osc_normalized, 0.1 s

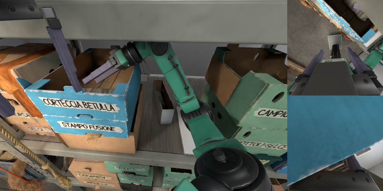R 487 -144 1384, 44 74 -50, -57 66 48, 58. L 330 -29 1472, 0 0 -100, 0 -100 0, 80. Camera 120 -57 1582, 61 -50 -62, -64 -77 0

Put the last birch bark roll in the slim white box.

[0.000, -0.004, -0.009, -0.014, -0.005, 0.008, -0.44, 0.000, 0.000, 0.000, 0.000, 0.000, 0.000, -1.00]
